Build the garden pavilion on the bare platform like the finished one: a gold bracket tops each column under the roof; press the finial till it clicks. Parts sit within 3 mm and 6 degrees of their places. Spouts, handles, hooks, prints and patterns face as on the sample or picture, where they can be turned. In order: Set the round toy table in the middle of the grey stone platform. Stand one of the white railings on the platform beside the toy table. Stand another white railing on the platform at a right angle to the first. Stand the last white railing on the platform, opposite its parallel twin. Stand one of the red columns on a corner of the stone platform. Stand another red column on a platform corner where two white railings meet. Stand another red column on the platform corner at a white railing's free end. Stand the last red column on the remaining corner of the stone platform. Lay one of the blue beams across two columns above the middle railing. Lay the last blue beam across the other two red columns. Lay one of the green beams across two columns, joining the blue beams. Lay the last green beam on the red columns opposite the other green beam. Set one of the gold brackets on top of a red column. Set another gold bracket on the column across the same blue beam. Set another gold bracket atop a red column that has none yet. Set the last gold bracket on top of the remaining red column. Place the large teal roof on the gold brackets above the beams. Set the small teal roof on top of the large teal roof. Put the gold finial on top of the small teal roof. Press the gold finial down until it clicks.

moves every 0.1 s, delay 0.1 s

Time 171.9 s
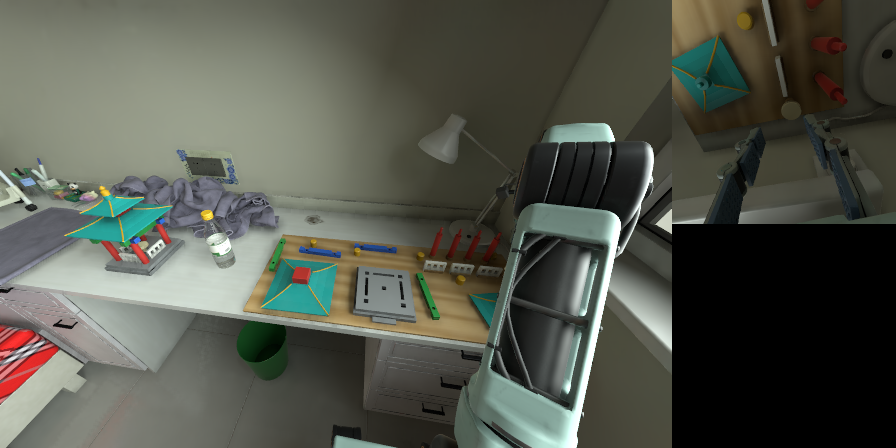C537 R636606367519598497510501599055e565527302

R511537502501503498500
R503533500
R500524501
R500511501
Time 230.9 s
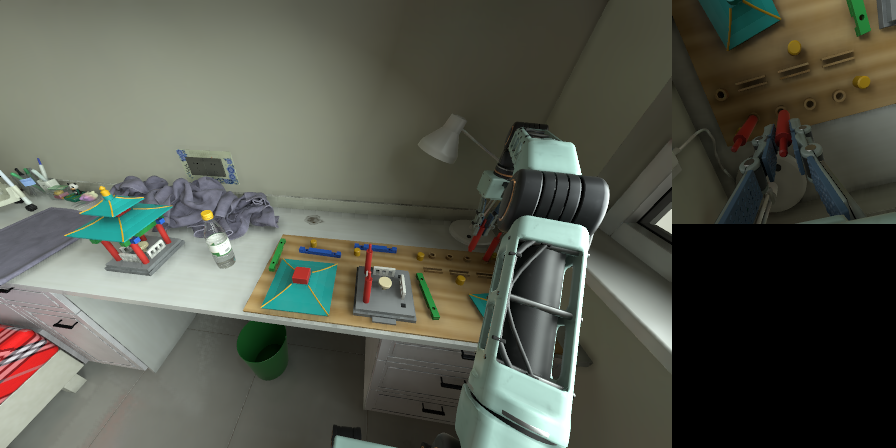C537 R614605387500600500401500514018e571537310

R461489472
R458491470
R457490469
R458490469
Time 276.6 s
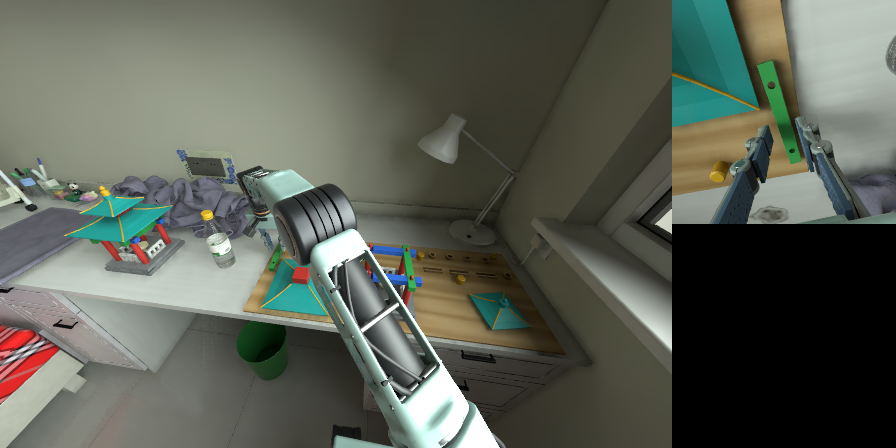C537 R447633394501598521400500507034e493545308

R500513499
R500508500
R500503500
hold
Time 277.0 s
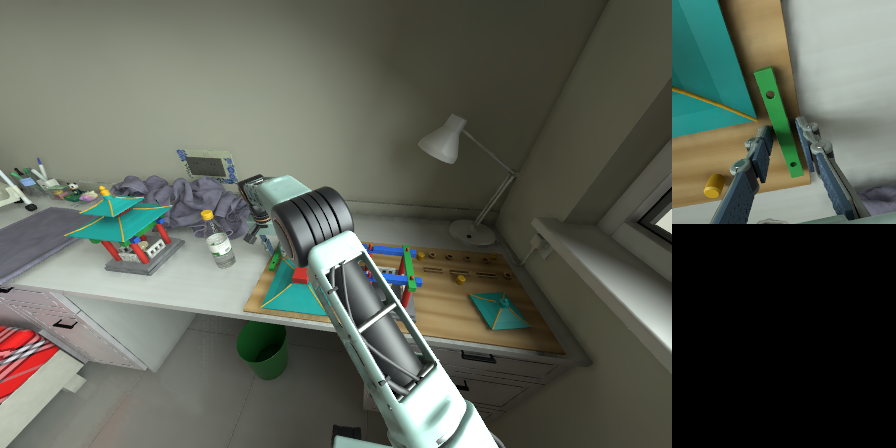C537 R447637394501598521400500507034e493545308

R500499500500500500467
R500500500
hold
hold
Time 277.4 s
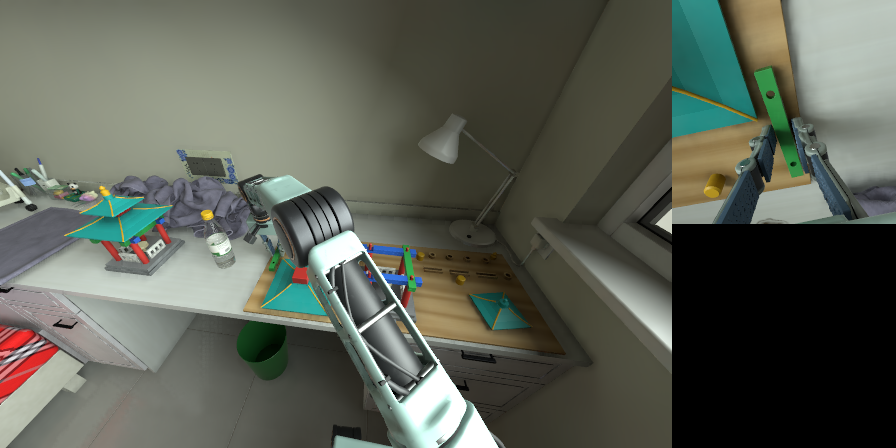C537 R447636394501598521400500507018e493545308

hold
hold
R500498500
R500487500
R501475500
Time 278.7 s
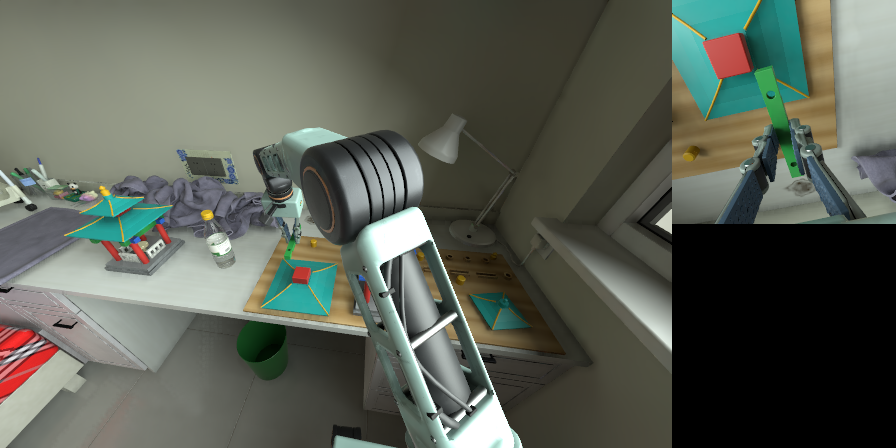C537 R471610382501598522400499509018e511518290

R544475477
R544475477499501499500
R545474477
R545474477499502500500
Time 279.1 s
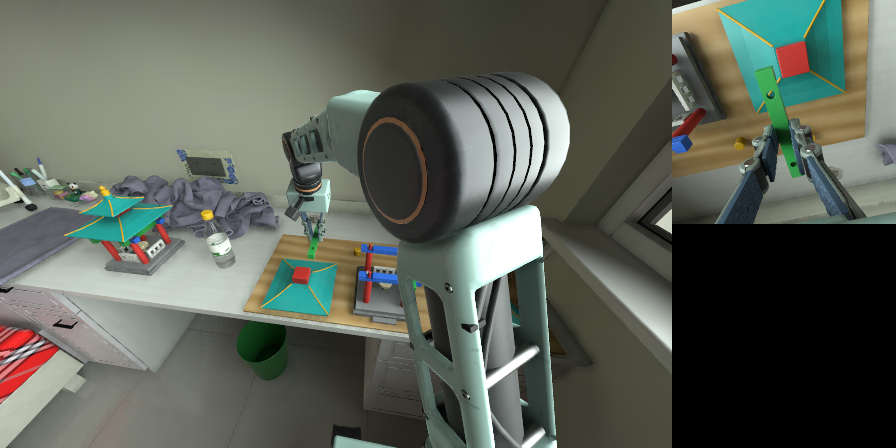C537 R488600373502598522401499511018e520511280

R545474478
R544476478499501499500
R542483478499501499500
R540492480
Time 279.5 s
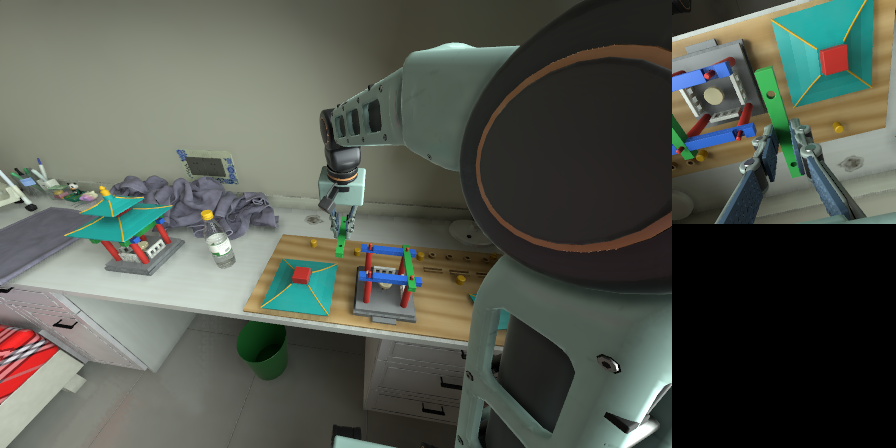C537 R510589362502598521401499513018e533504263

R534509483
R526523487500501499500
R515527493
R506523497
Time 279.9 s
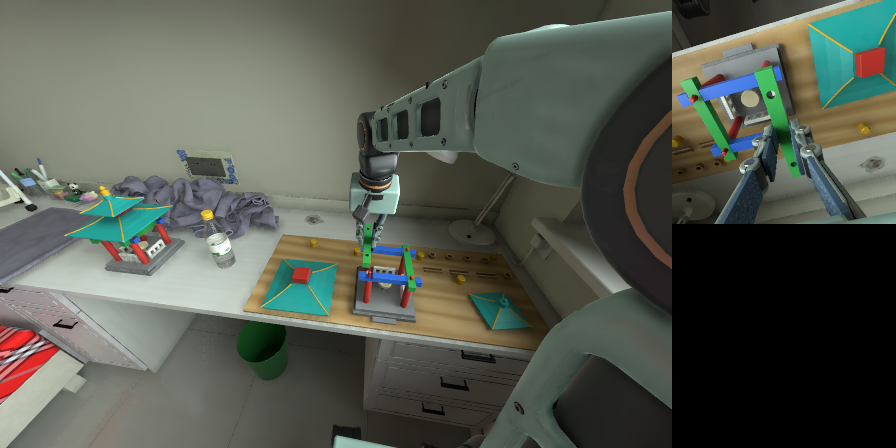C537 R522593355503598521401500514018e536503257

R501513499
R500504500
hold
hold
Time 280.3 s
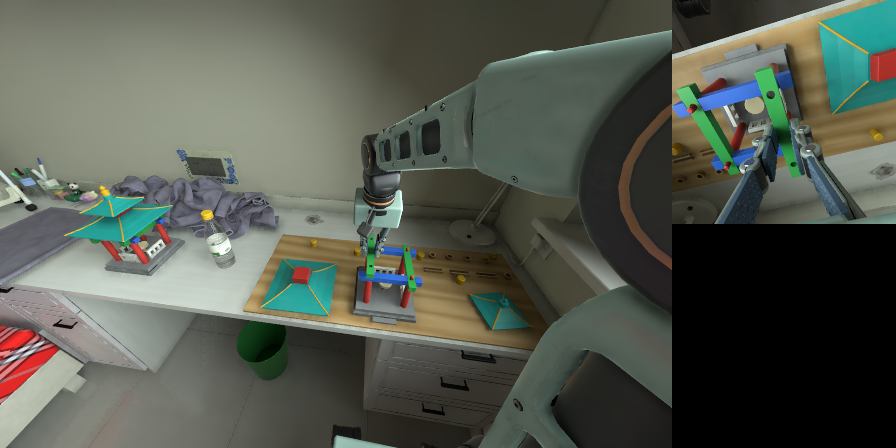C537 R524599355503598521401500514018e536503258

R500503500502501500500
R500507499503501499500
R500507499503500499500
R500505500
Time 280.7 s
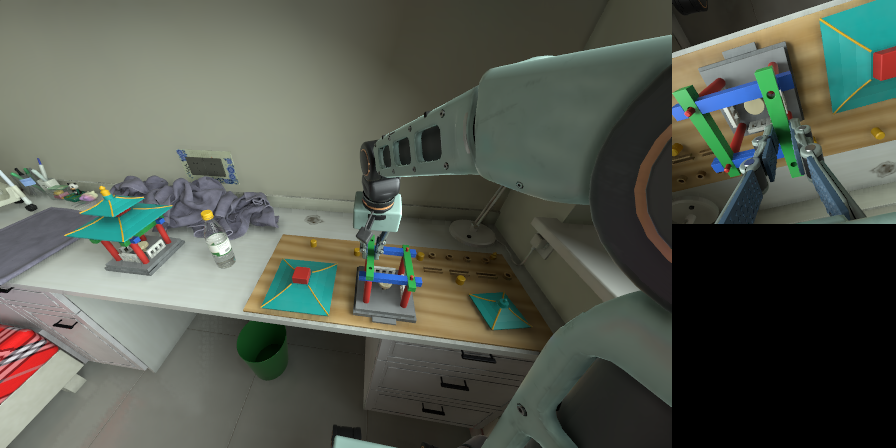C537 R524601354504597524401501515018e536503257

R500503501
R500502502498500501500
R501501502
R501501502499500500500
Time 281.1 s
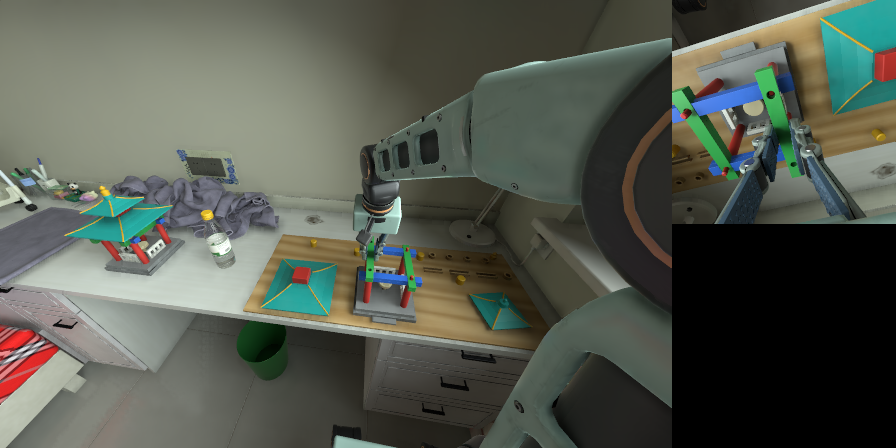C537 R524602355504597523401500515018e536503258

R500501500498500500500
hold
R501501500498500500500
R502501499499500499500
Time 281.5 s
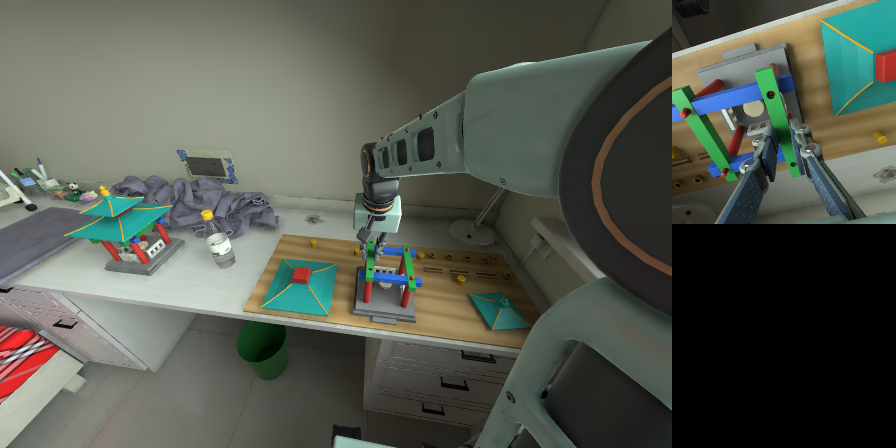C537 R524602355503598521401500515018e535503260

R500502500499500494500
R497502500499500490500
R496502501499500498500
R499502500501500509500
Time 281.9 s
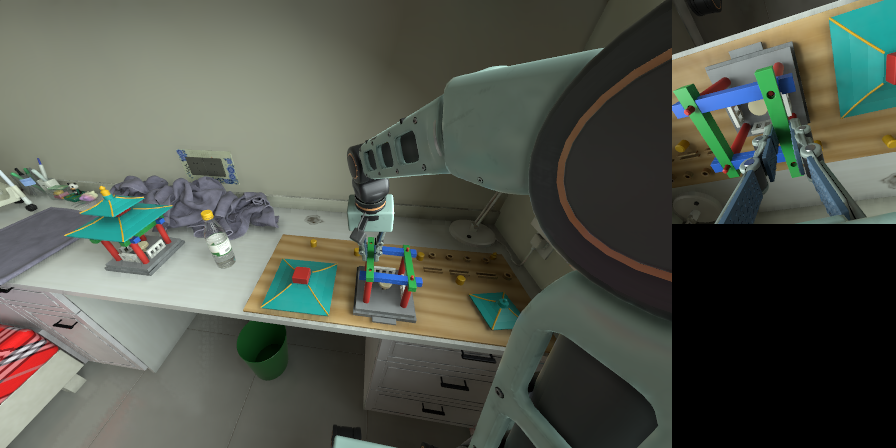C537 R523603355512597519401509514018e534504262

R502502498502500515500
R503502498502500513500
R503503499500500502500
R502504501498500491500
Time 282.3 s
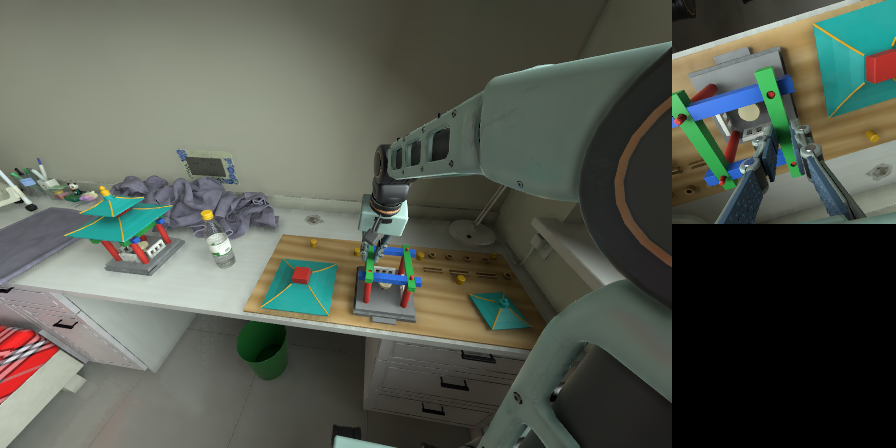C537 R524603355495597522401491515018e536503259

R498504503498500487500
R497504504498500489500
R498503502500500497500
R498502499502500506500
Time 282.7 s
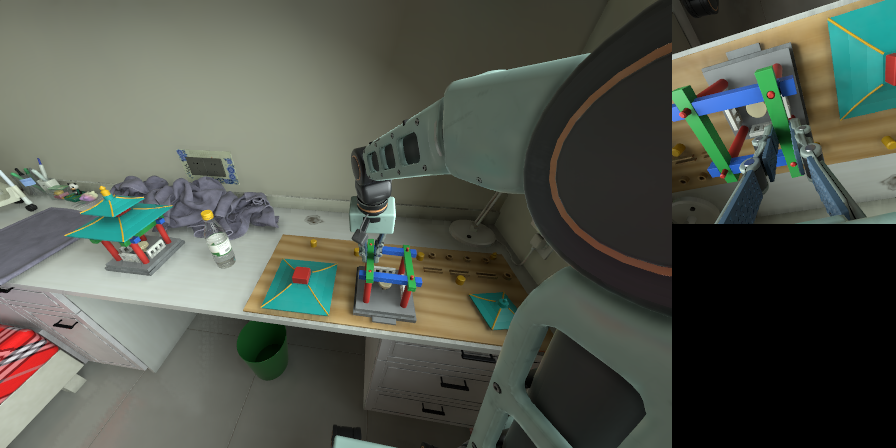C537 R524605355509598519401506514018e534504262

R501501496502500511500
R502502497502500510500
R503502499500500502500
R502502502499500493500
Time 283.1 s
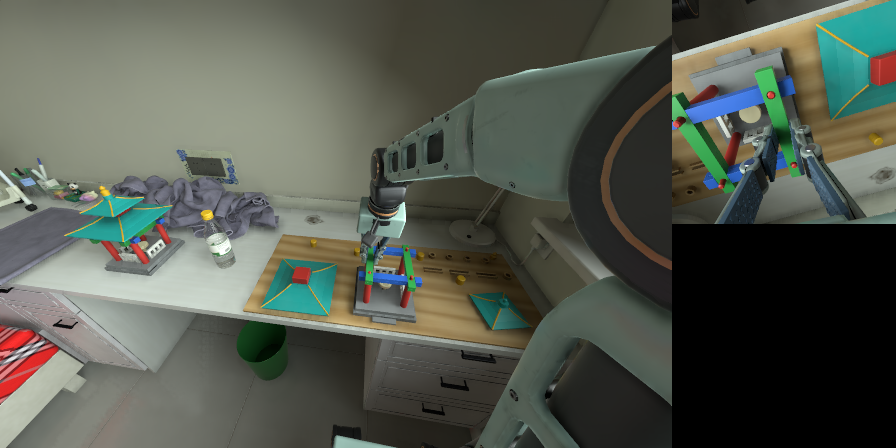C537 R524605354497598521401493514018e536503259

R499501504499500488500
R498501505499500489500
R497501502500500498500
R498501499502500507500
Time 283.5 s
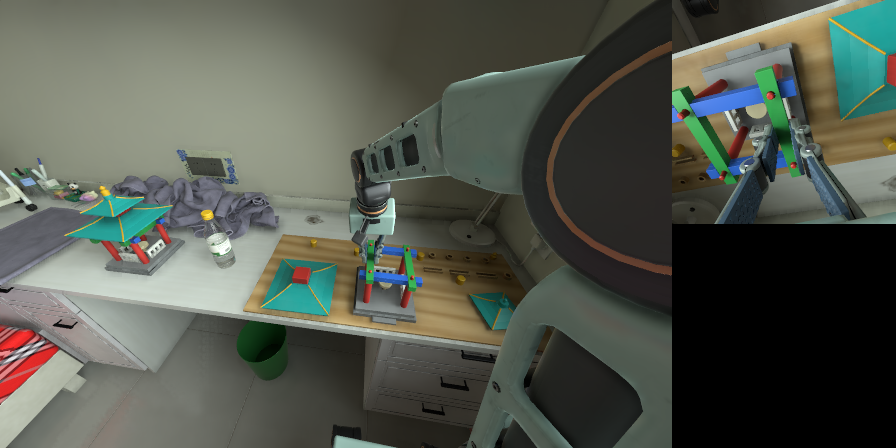C537 R524605355510598519401507514018e534504263

R501501496502500511500
R503501496502500510500
R502501500501500502500
R502502502499500494500
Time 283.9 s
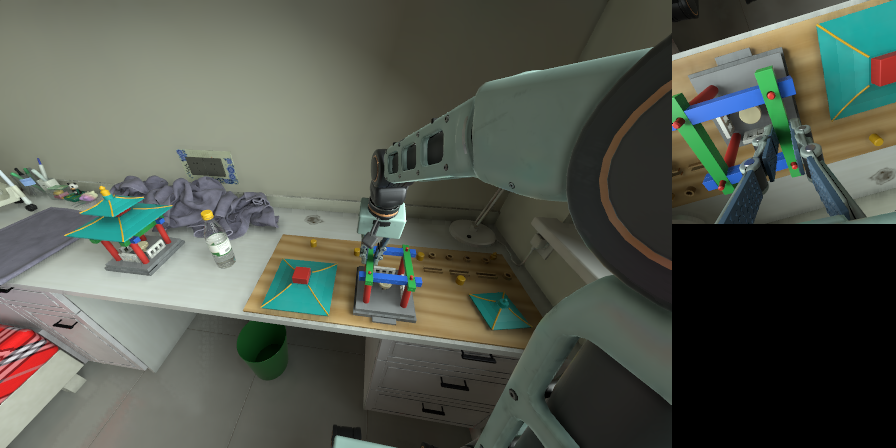C537 R524605354497598521401494514018e536503259

R500504503499500493500
R499505502
R499504500
hold
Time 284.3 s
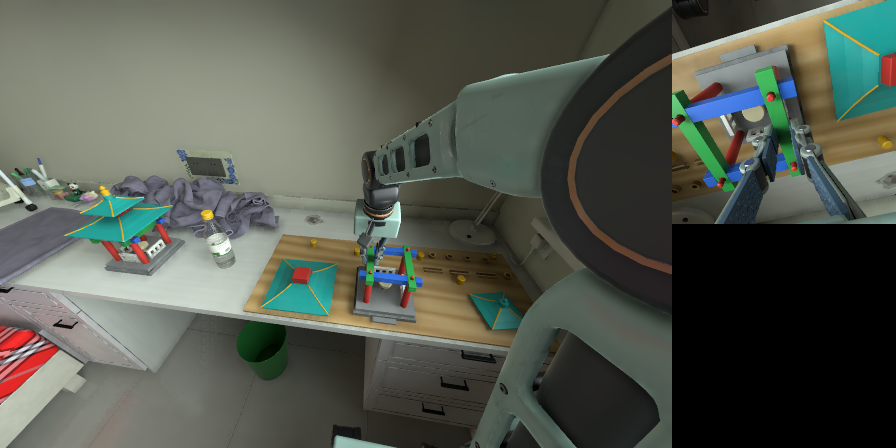C537 R524606355503598520401500514018e535504262

hold
R499504500501500499500
R499506499501499499500
R499507499501499500500
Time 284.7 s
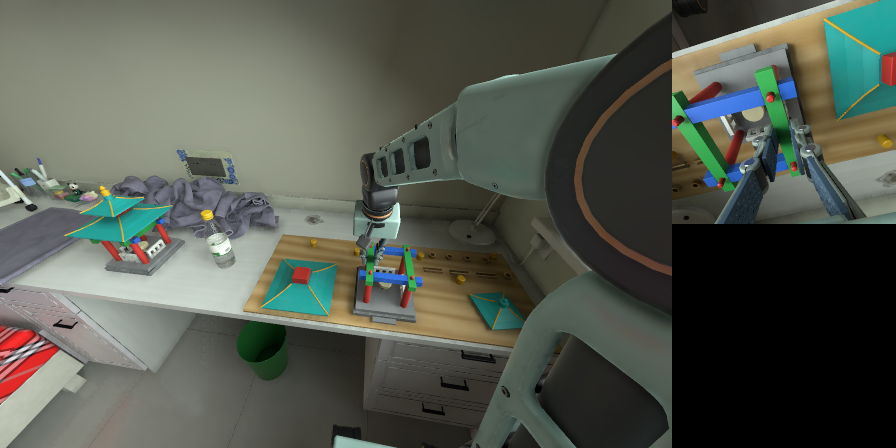C537 R524606355504598522401501515018e535503261

hold
R499503500
R499501500499500500516
R499500500
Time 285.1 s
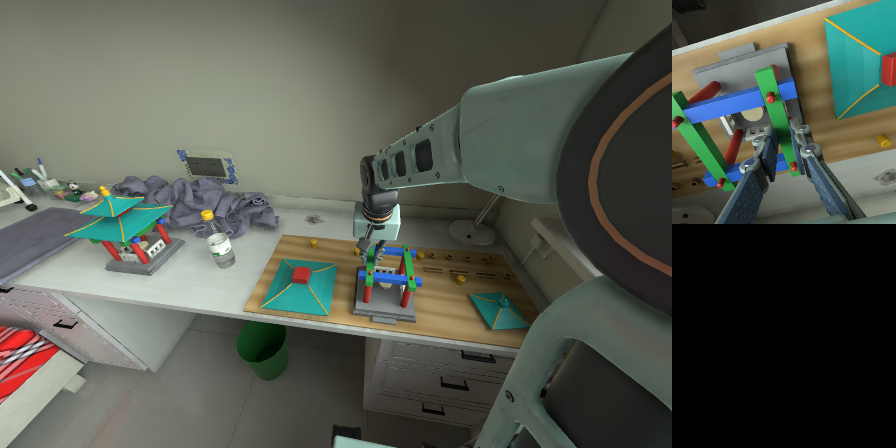C537 R524607355504597523401500514018e535503260

hold
hold
R500497500
R500486500
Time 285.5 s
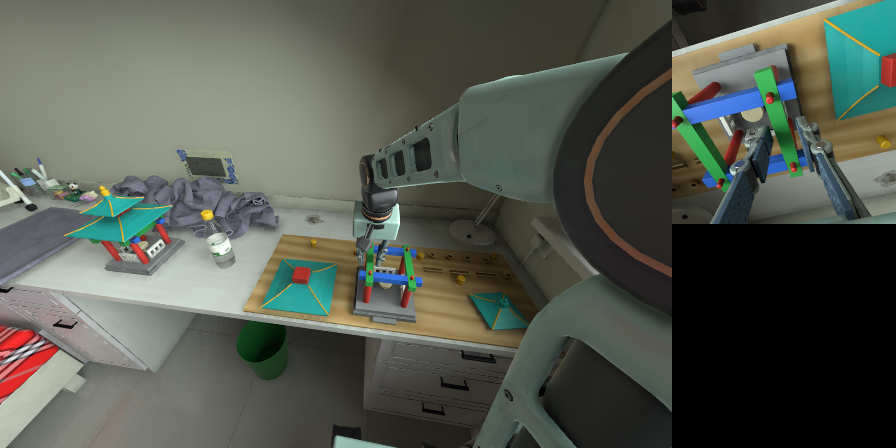C537 R524606355504597522401500514034e535503260

R500473502
R500465508498500500500
R498466518497500500507
R497477530495500501500
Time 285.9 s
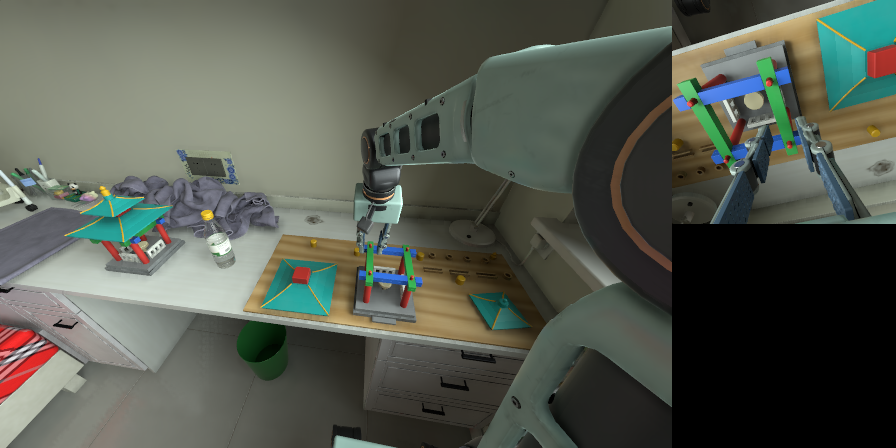C537 R523593358503598520401501514034e535503261

R497493539494500501500
R497511545493500501500e481518556
R496524546493500501500
R495530546494500501500
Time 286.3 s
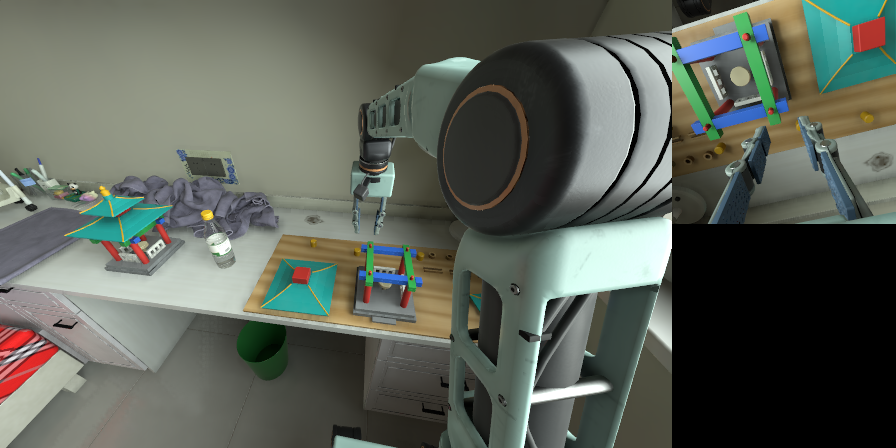C537 R522593374502599511401500514041e530508277

R497532543495501501500
R497537534496501501500
R498542523497500501500
R499546516
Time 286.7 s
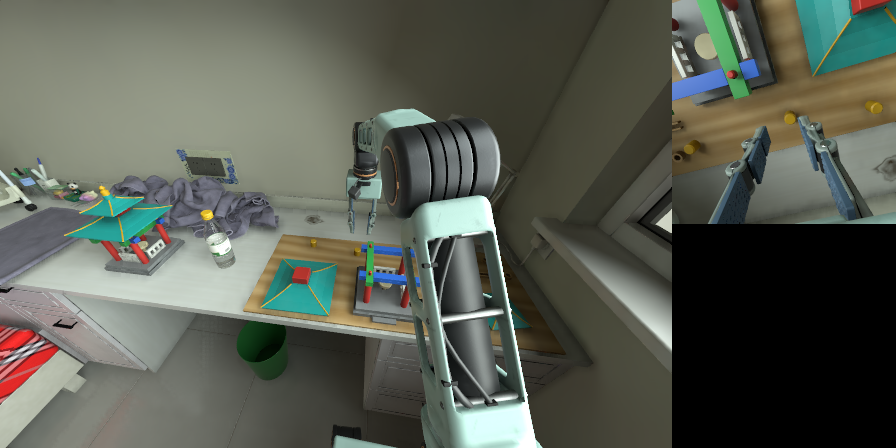C537 R520608390501600502401501514041e525522301

R499546513499500501500
R498537510
R499526508
R500513503
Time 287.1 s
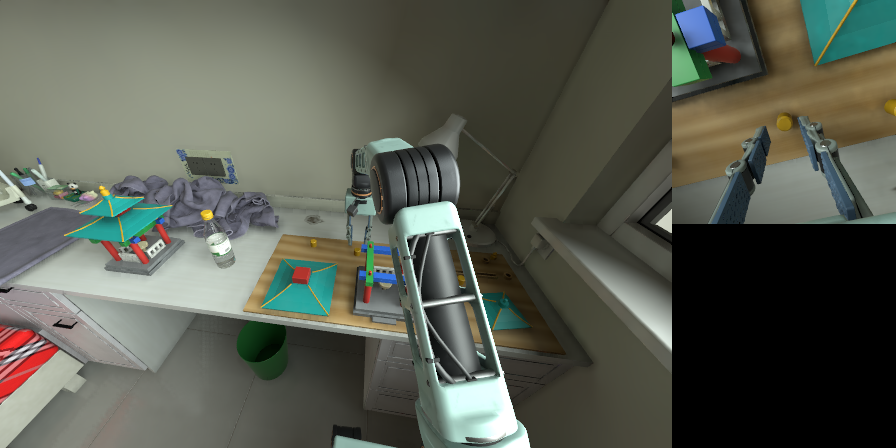C537 R520627396500600500401500514041e524532312

R501505501500500500500
hold
R500499500
hold
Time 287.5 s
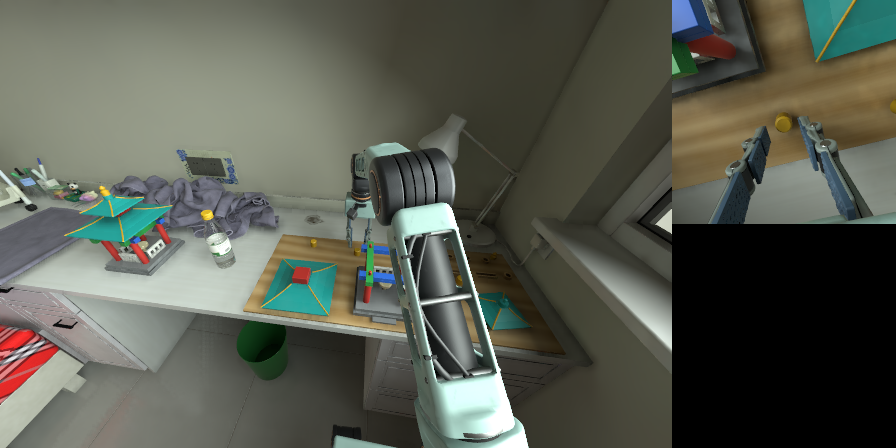C537 R520628396500600500401500514041e524533313

hold
hold
R500500499
hold
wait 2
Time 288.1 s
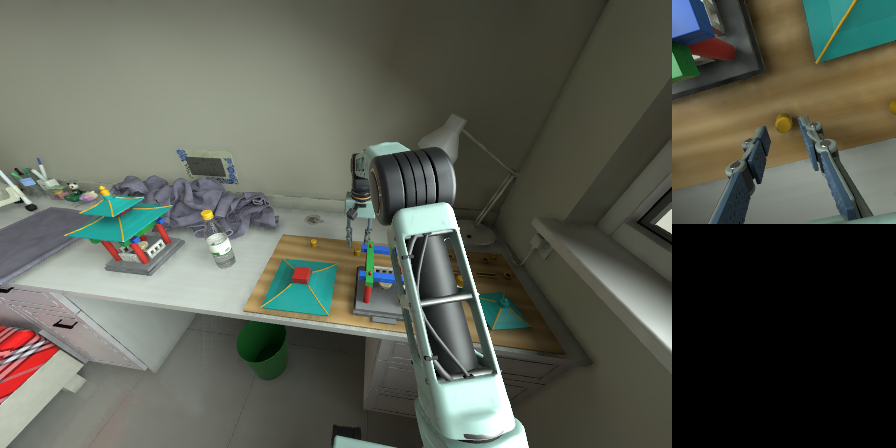C537 R520628396500600500401500514041e524533313

R500510500
R500519500
R500521500
R500516500
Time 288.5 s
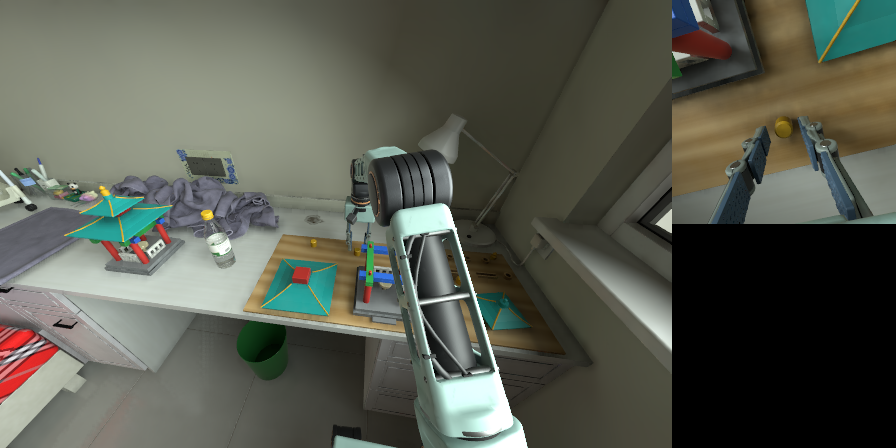C537 R520634396500600500401500514041e524534314

R500509500
hold
hold
R500500500500500500460
hold
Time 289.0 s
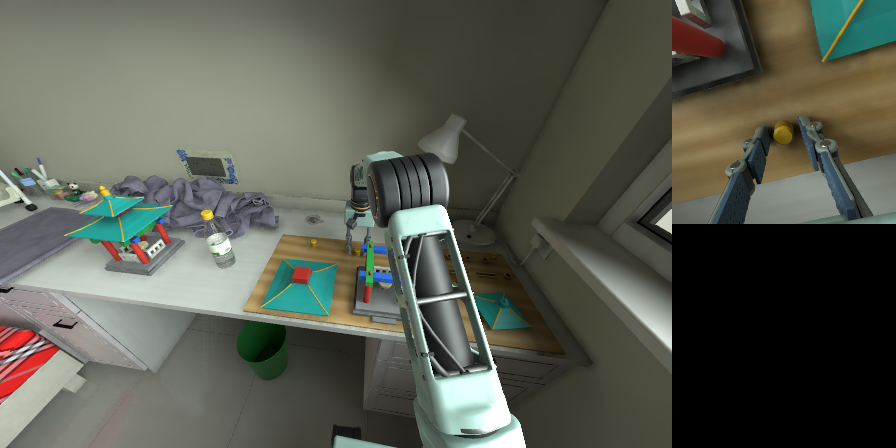C537 R520636396500600500401500514041e524535315

hold
hold
hold
hold
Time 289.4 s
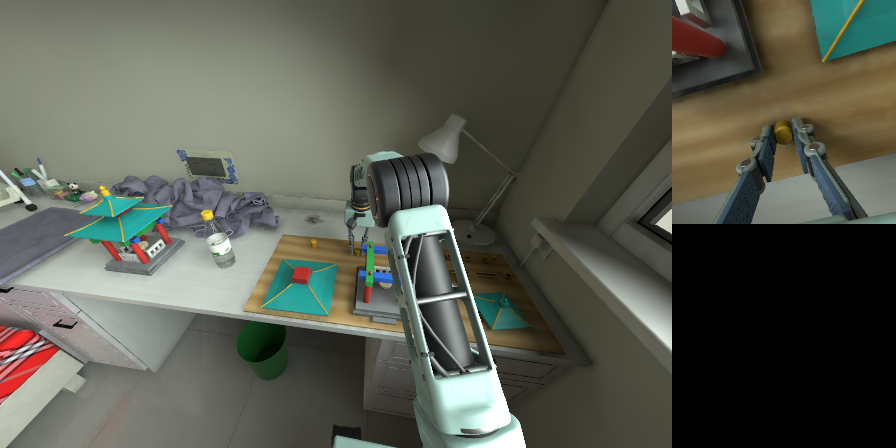C537 R520637396500600500401500514023e524535315

R500498500
R500488500
R500476499
R501463495
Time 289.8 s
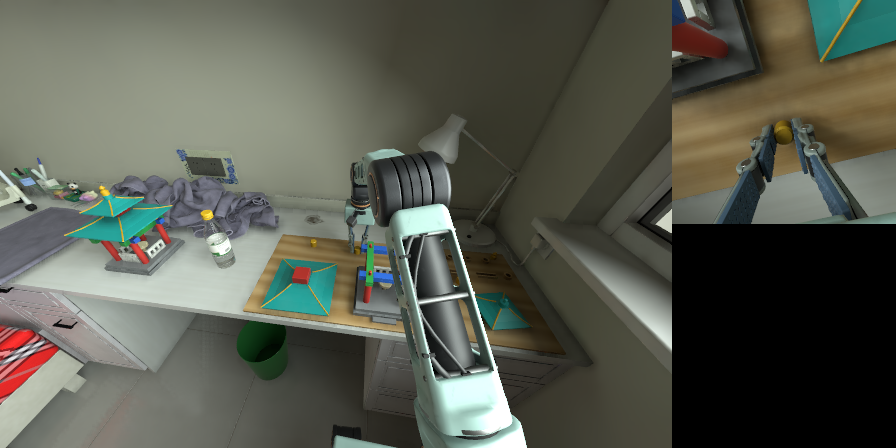C537 R520633396500600500401500514023e524534314

R502454491
R503449489
R502448489
R502449490
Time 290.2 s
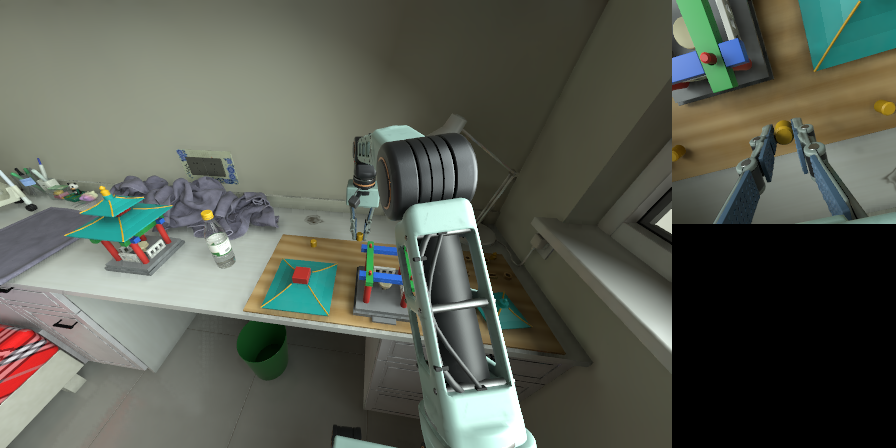C537 R521610392500600501401500514023e526525305

R502449489
R503452488
R503455486
R505465479
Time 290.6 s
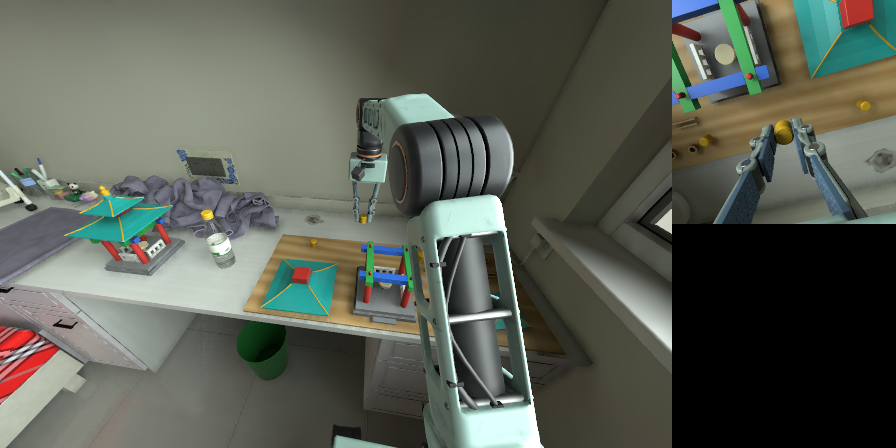C537 R522591387500600500401500514023e527521300

R506477470
R507495465
R507509466
R505516475
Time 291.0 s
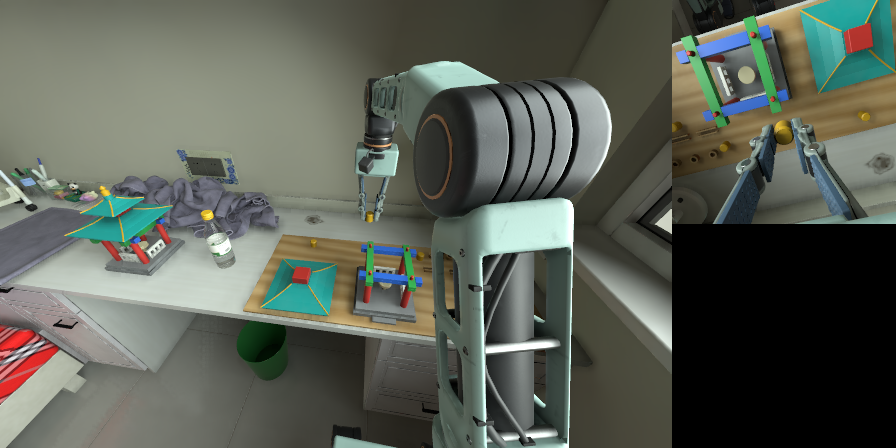C537 R525584374500600501401500514023e530513288

R503515484
R501510493
hold
hold
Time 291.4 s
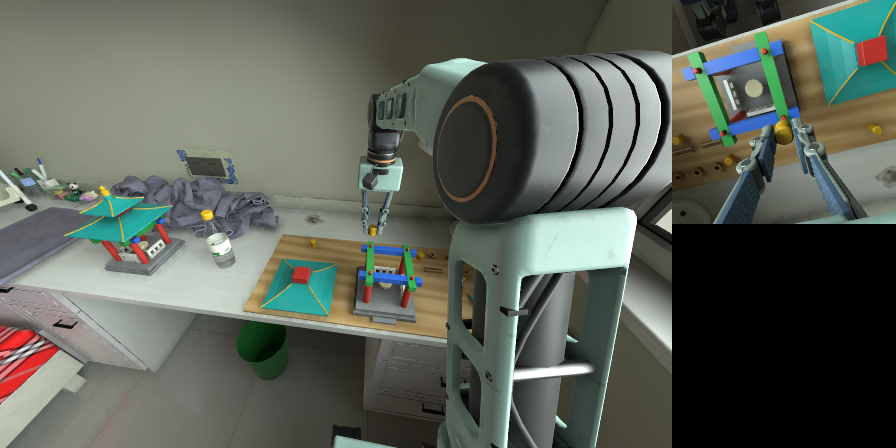C537 R526590368500600500401500514023e531510281

hold
hold
R500506499
R500512498
R500515498501500500500
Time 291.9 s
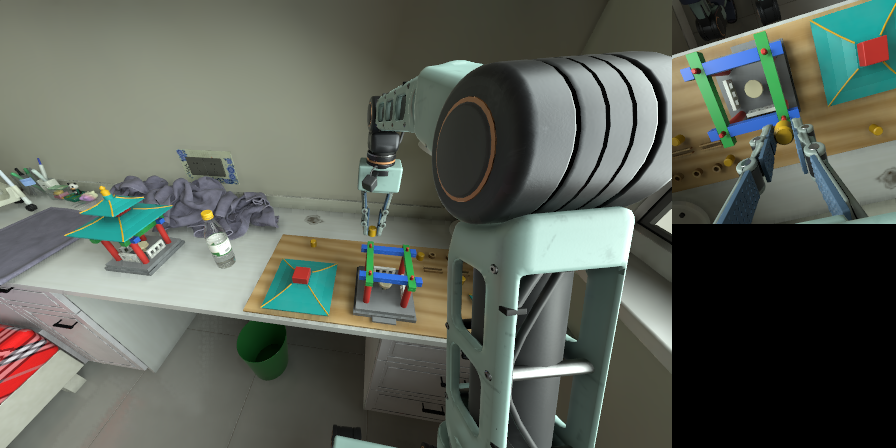C537 R526591368500600500401500514023e531510282

R500514499
R500513500
R500512500
R501511502
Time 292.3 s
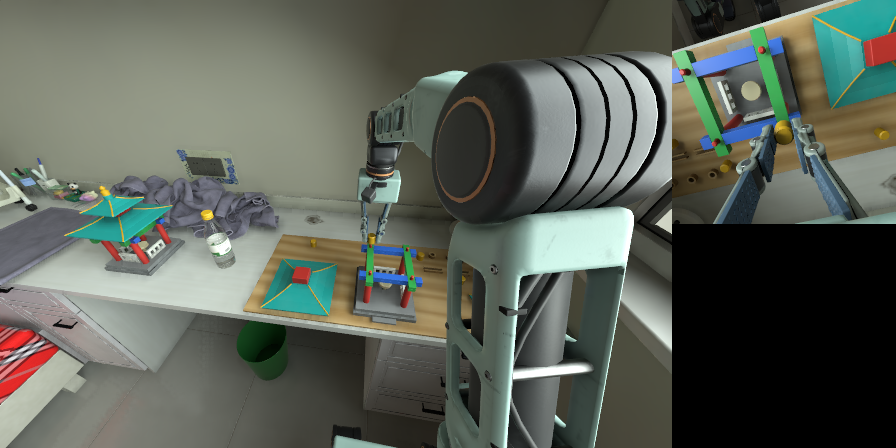C537 R526598368500600501401500514023e531510282

R502511503
R501513501
R500514499
R500511499
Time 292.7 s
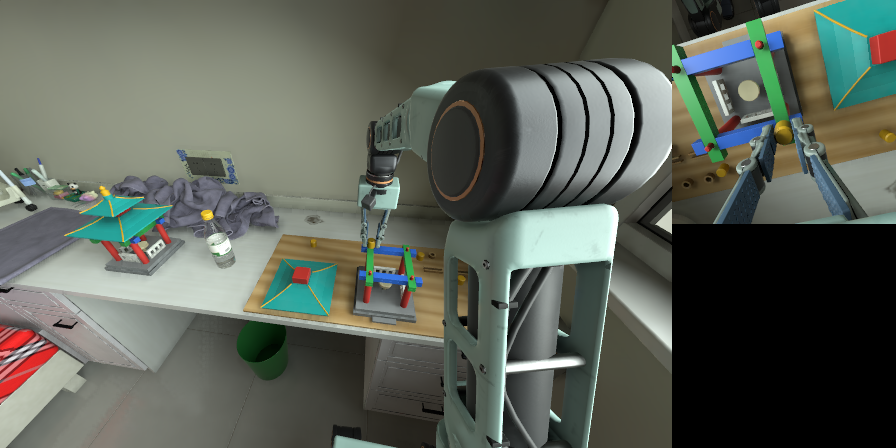C537 R526603368500600501401500514023e531510283

hold
hold
R499503499
R498500499499500500517
hold
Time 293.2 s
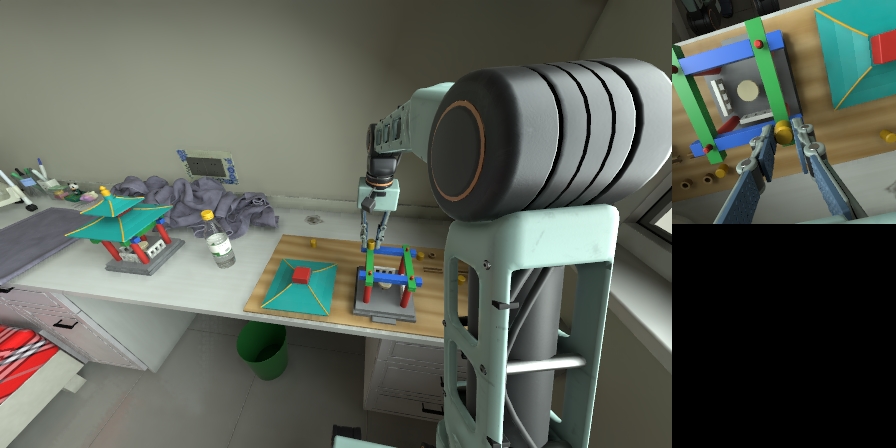C537 R526603368500600501401500514023e531510283

hold
R500499500
R500497500
R500486500
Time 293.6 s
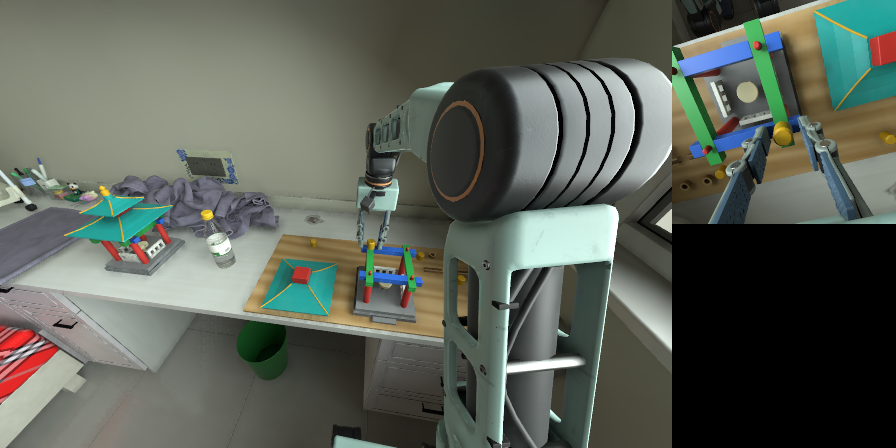C537 R526602368500600501401500514040e531510283

R501473501
R506465503500502500500
R513464506500504500500
R524472510500507500500
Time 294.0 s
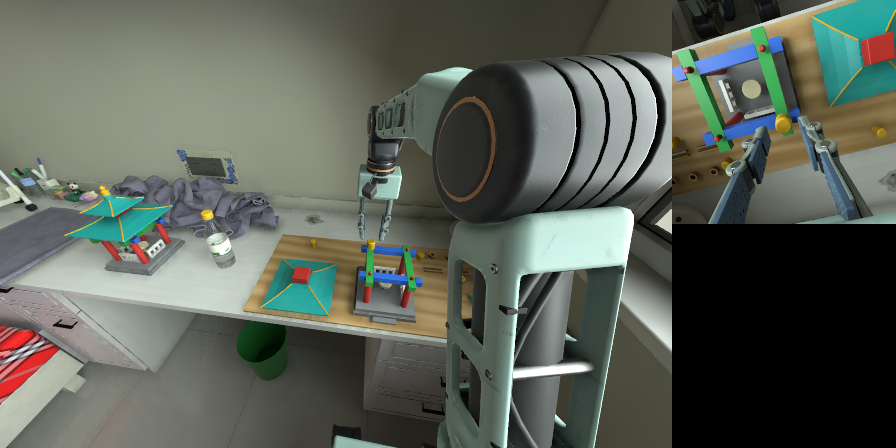C537 R527593368500600501401500515040e531510282

R532486514500510500500
R536506517499511500500
R536523516499511500500e503510521
R535533516500510500500
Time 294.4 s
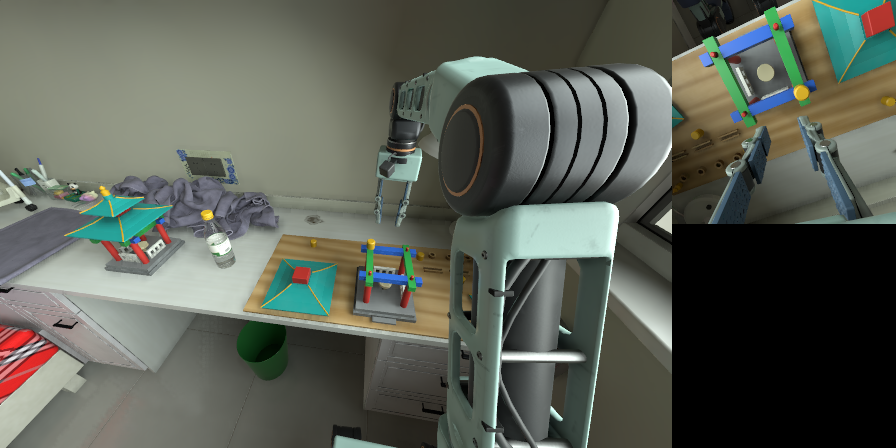C537 R539586374500600500404500528040e534512287

R534537515500510499500
R535540515500510499500
R535540516501510500500
R536540516501511500500
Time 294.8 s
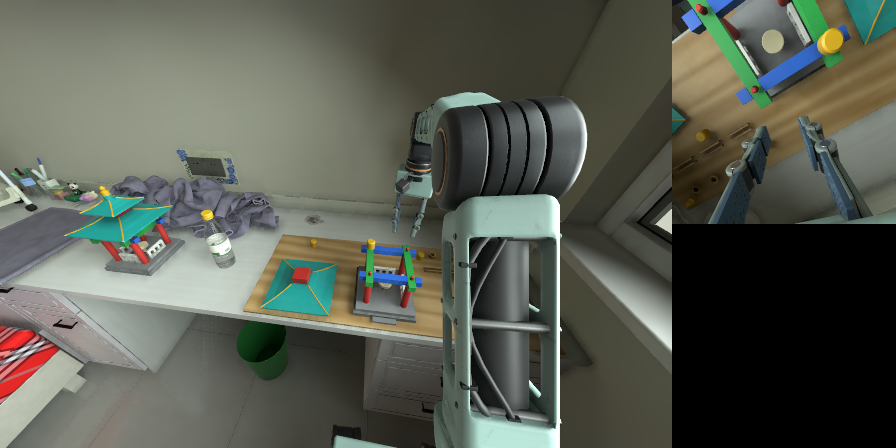C537 R554602381500600499409500542040e536518297

R535539515501510499500
R532538515501510499500
R530535513501509500500
R522527510500507500500
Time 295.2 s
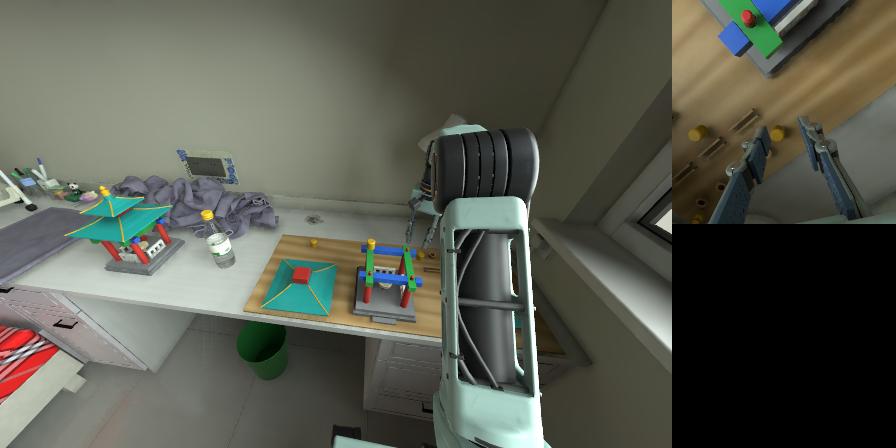C537 R571621388500600500418500558040e543529310

R515519506500504500500
R507510503501502499500
hold
hold
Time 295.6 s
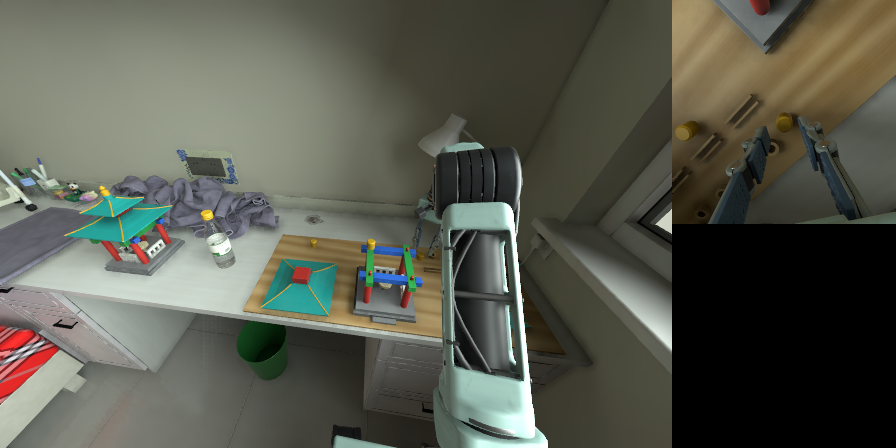C537 R577628391500600500422500562040e545532313

hold
R499510500
R499519500
R499521500
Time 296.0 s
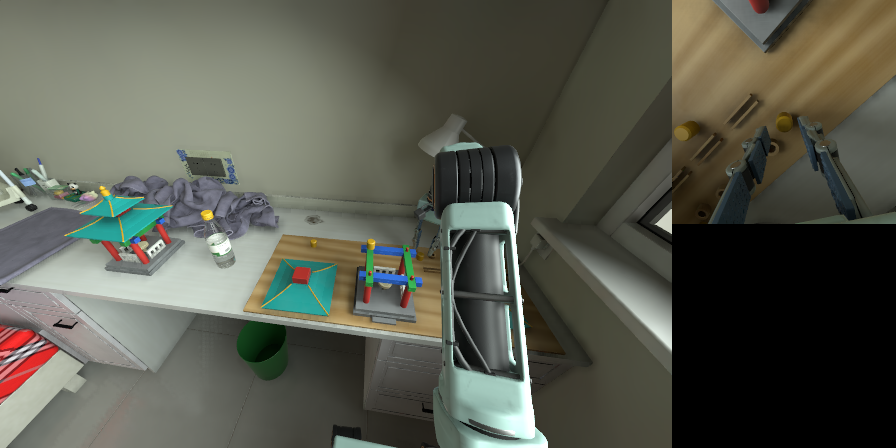C537 R577629391500600500422500562040e545532314

R500516500
R500509500
R500503500
hold
